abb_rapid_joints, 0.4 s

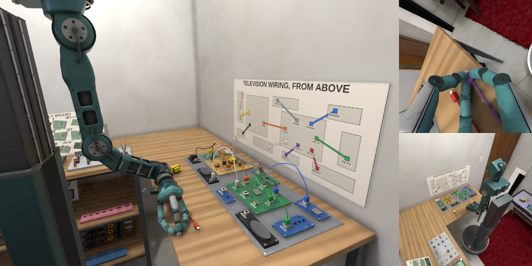R joints -13 -5 66 -85 -97 -60, 310 -148 821, 6 -78 -63, -5 63 -78, 12, tips 0 -7 152, 16 9 153, -16 9 153. Torso joints 778. Base. Camera 237 -706 1294, 27 92 -28, 96 -29 -5
MoveAbsJ [-13.3,-5.4,65.7,-85.3,-97.0,-59.7], vmax, fine, tool0;
g_MoveTo 12.0;
Set_thumb [0.0,-6.9,152.2];
Set_index [15.6,9.0,152.7];
Set_middle [-15.5,9.0,152.8];
Set_torso [778.5];
Set_base [0.0,0.0,0.0];

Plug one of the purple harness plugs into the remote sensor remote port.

g_MoveTo 26.1;
Set_thumb [0.0,17.6,134.1];
Set_index [-20.2,-12.0,123.1];
Set_middle [20.3,-12.1,123.2];
